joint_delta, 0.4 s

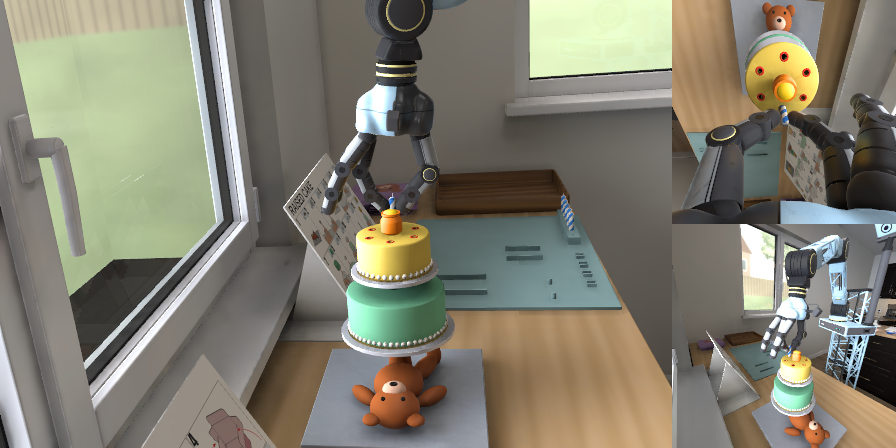R joints -38 44 2 72 -3 59 20, 712 519 1089, 8 4 -100, 93 36 9, 7, tips 0 -17 175, 30 95 177, 0 14 178, -30 94 176. Torso joints 557. Camera 235 1447 1398, 51 -81 -31, -86 -51 -9

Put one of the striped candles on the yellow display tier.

R500501500502500497500499t500499500i500500500m500500500r500500500
